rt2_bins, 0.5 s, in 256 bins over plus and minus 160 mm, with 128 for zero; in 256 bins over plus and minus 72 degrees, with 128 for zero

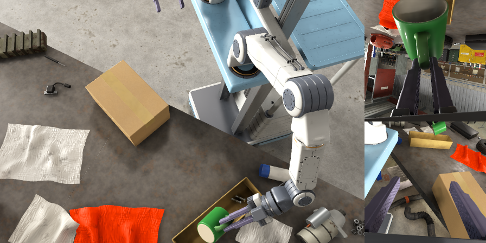R 496 -60 363, 0 89 -45, 98 8 16, 80. L 537 692 207, 89 11 -43, -22 95 -22, 14. Camera 661 649 1066, -10 -35 -93, -96 29 0

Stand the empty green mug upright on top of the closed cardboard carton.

0 128 128 128 128 128 128 0 139 94 158 109 135 135 255
